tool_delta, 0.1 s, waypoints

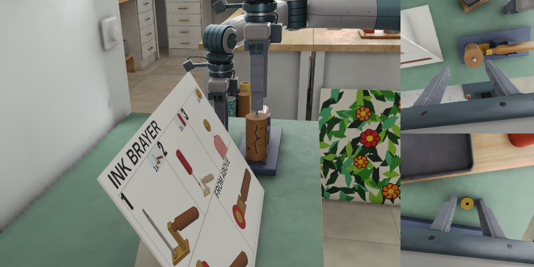R 41 466 1059, 0 100 0, 21 0 98, 45. L 116 301 866, 1 100 -1, 23 1 97, 77. Base. Camera 481, -2 40 92, 100 4 0

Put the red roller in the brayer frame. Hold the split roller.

R500500493500500500500 L507521505499501500497 B501500500
